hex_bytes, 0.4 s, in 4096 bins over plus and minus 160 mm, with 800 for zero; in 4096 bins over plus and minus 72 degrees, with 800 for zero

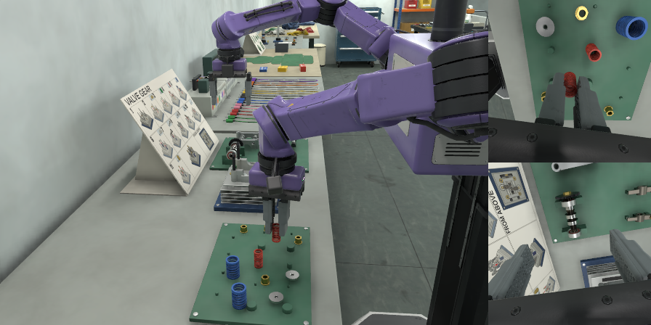R -48 307 1207, 0 100 0, 99 0 -14, 94. L 50 421 672, -1 100 0, -95 -1 30, 16. Base. Camera 496, -1 39 92, 100 3 0

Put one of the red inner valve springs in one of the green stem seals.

80080080080080080000045B92F5A58067F97AFDE5800800800
